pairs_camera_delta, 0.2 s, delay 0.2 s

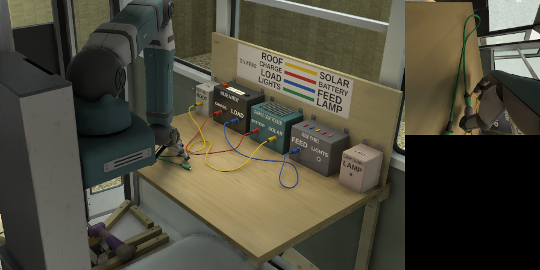R -59 59 1692, 57 54 62, -38 -50 78, 23, tips 17 21 106, 17 73 107, 6 44 74. Base. Camera 806, 1 -90 -44

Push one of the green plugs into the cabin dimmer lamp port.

position x=+2 y=+10 z=+7 rotation rx=+1.3 ry=+0.2 rz=-0.6 grip=-7 thumb thumb_x=+0 thumb_y=+4 thumb_z=+0 index index_x=+1 index_y=-8 index_z=+0 middle middle_x=+0 middle_y=+0 middle_z=+0 | base forward=+0 left=+0 turn_left=+0.0
